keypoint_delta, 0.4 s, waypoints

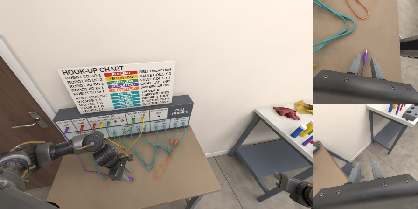R 506 551 199, 29 73 62, 91 0 -42, 30. L -156 721 275, 34 94 -4, -12 0 -99, 30. Base. Head 16 40. Camera 1626, 0 64 77, 100 0 0

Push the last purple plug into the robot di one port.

R500500500 L497537500502499502499500502 B500500500 E499500
